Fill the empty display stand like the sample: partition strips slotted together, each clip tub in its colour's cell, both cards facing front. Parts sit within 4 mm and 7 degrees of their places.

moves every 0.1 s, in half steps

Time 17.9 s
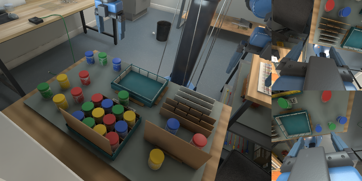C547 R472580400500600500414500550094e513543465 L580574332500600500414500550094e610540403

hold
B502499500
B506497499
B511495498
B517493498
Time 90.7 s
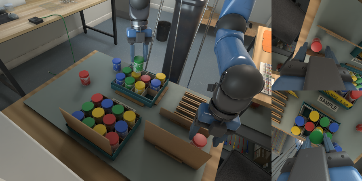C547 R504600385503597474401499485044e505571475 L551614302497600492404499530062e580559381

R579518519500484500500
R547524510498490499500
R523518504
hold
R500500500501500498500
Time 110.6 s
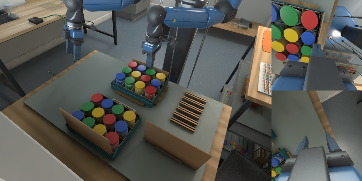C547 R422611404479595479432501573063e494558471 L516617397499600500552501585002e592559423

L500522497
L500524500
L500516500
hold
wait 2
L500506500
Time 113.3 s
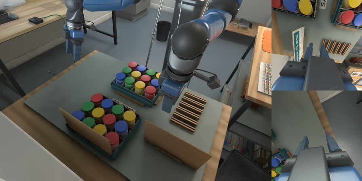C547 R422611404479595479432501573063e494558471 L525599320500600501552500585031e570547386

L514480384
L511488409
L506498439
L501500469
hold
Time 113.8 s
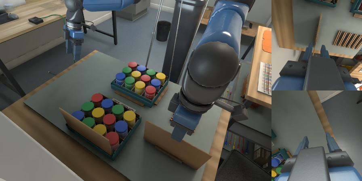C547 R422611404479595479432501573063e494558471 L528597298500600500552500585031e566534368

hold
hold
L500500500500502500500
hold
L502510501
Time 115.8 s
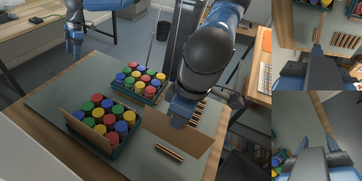C547 R422611404479595479432501573063e494558471 L525591304500600500553500585002e566537373

L448446598
L441476610
L438498616
L437504617
L437504617
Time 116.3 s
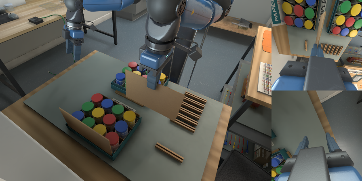C547 R422611404479595479432501573063e494558471 L511584330500600500553500585002e562545389

L437504617
L441512610
L448524598
L463538569
L484548531
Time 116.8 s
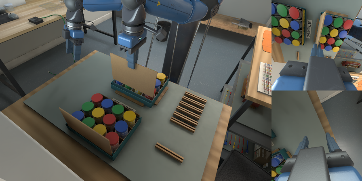C547 R422611405479595479432501573063e494558471 L495588359500600500553500585002e560549402

L498542506
L501520498
L501504498
hold
hold
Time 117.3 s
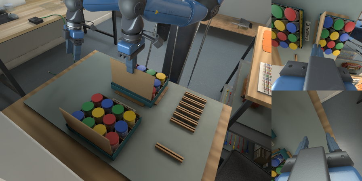C547 R422611404479595479432501573063e494558471 L494595361500600500553500585002e561549402

L499510502
L500520500499498502500
L503516503
L503506505
L502510504
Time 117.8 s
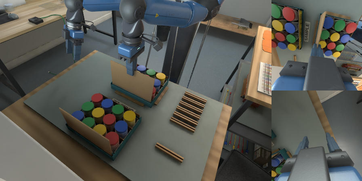C547 R422611404479595479432501573063e494558471 L494598362499600500552501585002e562550403

L502520501
L502516501
hold
hold
hold
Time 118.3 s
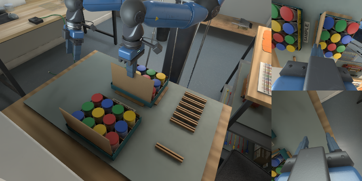C547 R422611404479595479432501573063e494558471 L494601362499600499552501585002e562550404

L500510500
L498518499
L498520499
L498516499500500500516
L500508500
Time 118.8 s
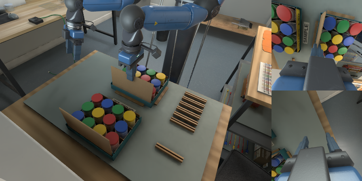C547 R422610404479595479432501573063e494558471 L494605361500600500552501585002e562550403

hold
hold
L500496500
L500472500
L507448498500498500530
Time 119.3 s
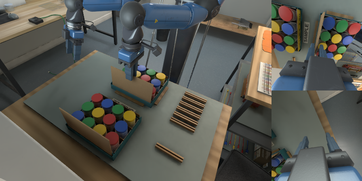C547 R422611404479595479432501573063e494558471 L494601361499600499552501585025e562550403

L533448489502486504500
L564462482505472507540
L592480471506460511540
L608494465505452515533
L614502461505450515500
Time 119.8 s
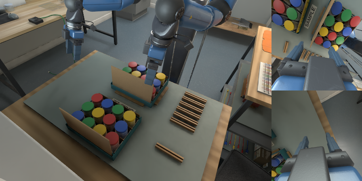C547 R422611404479595479432501573063e494558471 L516595355489599502521501598094e576555406

L612504463504450514500
L607506463501452514500
L600504465498454514500
L578502472498464511500
L554502481499476507500
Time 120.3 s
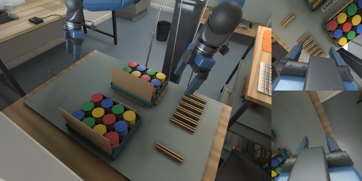C547 R422610405479595479432501573063e494558471 L541595346476597495481500598094e592559416

L528502490500488503500
R500500500
hold
L500500500
hold
hold
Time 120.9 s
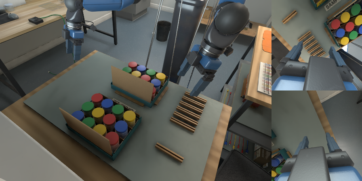C547 R422611404479595479432501573063e494558471 L544596345476597495478500598094e593559417

L500500500
hold
hold
hold
hold
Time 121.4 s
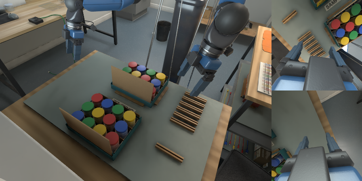C547 R422611404479595479432501573063e494558471 L544596345476597495478500598094e593559417

hold
hold
hold
hold
hold
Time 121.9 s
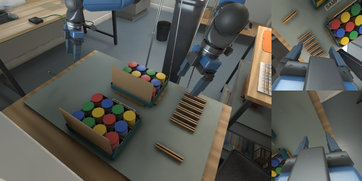C547 R422611404479595479432501573063e494558471 L544596345476597495478500598094e593559417

done
